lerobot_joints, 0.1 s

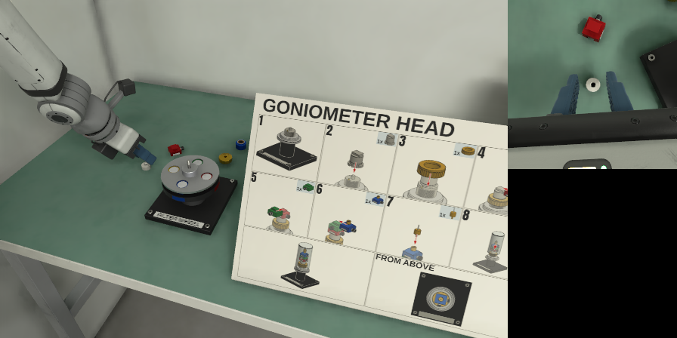R joints -6 31 122 -97 15 -59, 611 4 37, 50 -20 -84, -36 -93 1, 34. Torso joints 481. Base. Camera 54 -404 527, 75 21 -63, 27 -96 0
{"j1.pos": -6.3, "j2.pos": 30.8, "j3.pos": 121.7, "j4.pos": -96.7, "j5.pos": 14.9, "j6.pos": -59.5, "grip.pos": 31, "t1.pos": 481.4, "forward.pos": 0.0, "left.pos": 0.0, "turn_left.pos": 0.0}

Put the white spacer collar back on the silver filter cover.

{"j1.pos": -6.3, "j2.pos": 31.4, "j3.pos": 121.6, "j4.pos": -98.8, "j5.pos": 15.0, "j6.pos": -57.3, "grip.pos": 31, "t1.pos": 481.4, "forward.pos": 0.0, "left.pos": 0.0, "turn_left.pos": 0.0}
